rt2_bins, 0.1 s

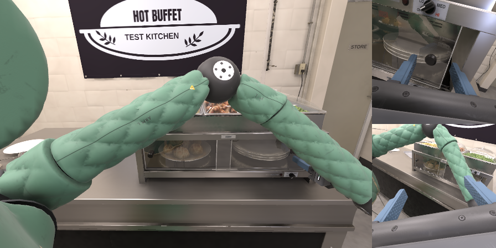R 473 -405 316, 22 97 -10, 92 -17 37, 110. L 864 -106 125, 53 85 0, 85 -53 0, 64. Camera 173 -211 453, 64 70 -32, 73 -69 -2

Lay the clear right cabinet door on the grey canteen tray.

0 128 128 128 128 128 128 0 131 131 128 128 128 128 107
